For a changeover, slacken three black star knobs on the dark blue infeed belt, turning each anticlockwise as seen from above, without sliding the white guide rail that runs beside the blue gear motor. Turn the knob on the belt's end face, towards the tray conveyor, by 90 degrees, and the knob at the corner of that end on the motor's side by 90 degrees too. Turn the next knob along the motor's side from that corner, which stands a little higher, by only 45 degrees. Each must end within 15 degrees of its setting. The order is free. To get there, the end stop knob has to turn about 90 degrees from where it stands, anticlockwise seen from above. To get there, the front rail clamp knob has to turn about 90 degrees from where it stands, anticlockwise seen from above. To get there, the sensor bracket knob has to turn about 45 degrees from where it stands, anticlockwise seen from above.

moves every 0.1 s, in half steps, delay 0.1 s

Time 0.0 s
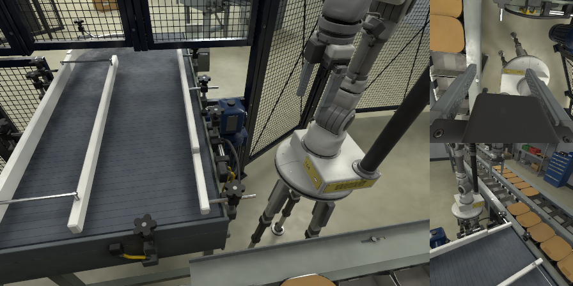C546 R553580359500600500482500598080e610540419

hold
R491508512500508500500
R477522532500522500500
R459538557500534500500
R448550573500536500500
R441556581500536500500
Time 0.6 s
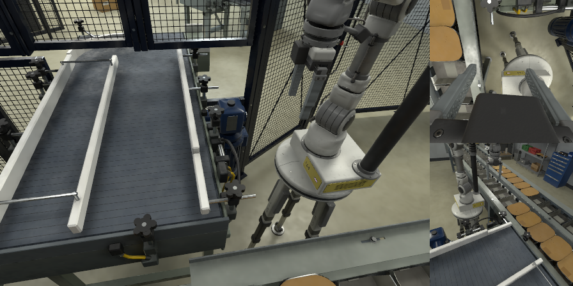C546 R548585367500600500498500600080e611540420

R440558584500536500500
R440556584501538502500
R439558585501538502500
R439558585501536502500
R439558585500536500500
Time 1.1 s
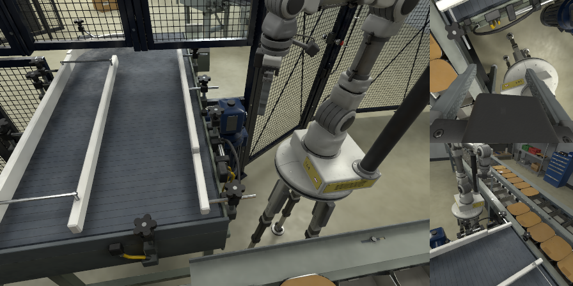C546 R533599388500600500529500596080e612540421

R439556582500536500500
R440558584500536500500
R439558585501536502500
R440558584501536502500
R439558582503536501500
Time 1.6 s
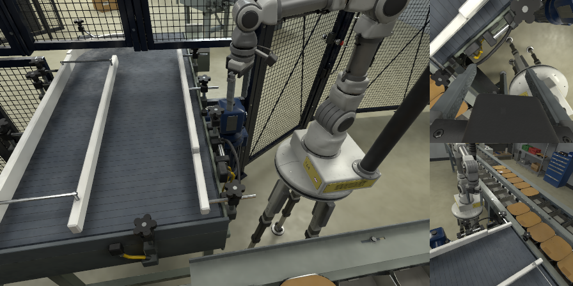C546 R518614408500600499557500582080e604540418

R439560582503536501500
R447564575501538502500
R456570563501536502500
R472568542500536500500
R483562522500536500500
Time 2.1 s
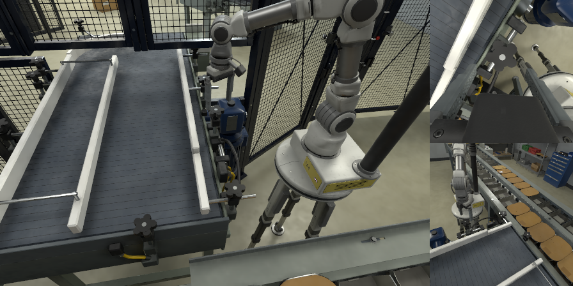C546 R505630427500600500580500560080e588542415

R494550506501528502500
R500542500501514502500
R500526500
R500512500
hold
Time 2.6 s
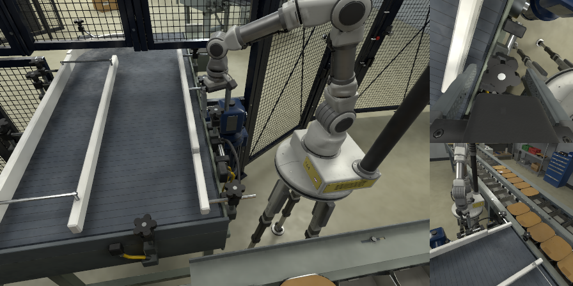C546 R504640428500600500588500547080e581544414

hold
R500500500500500500460
R500500500500500500460
R500500500500500500460
R500500500500500500460
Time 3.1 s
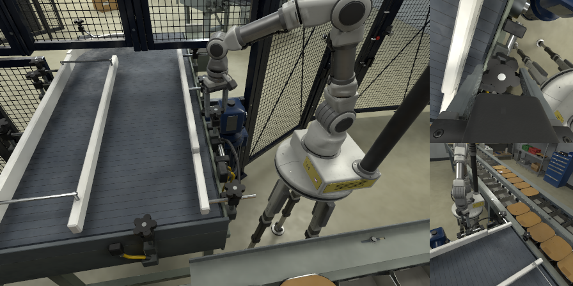C546 R504640428500600500588500547056e581544414

R499500498500500500490
R499500498500500500490
R499500498500490500490
R499500498500452500500
R499500498500412500500
R499500498500390500500
R499500498500394500500
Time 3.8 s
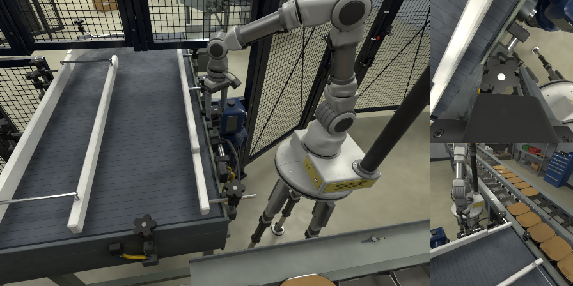C546 R504640428500600500571500570056e581544414

R500500500500430500500
hold
hold
R500500500500498500524
hold
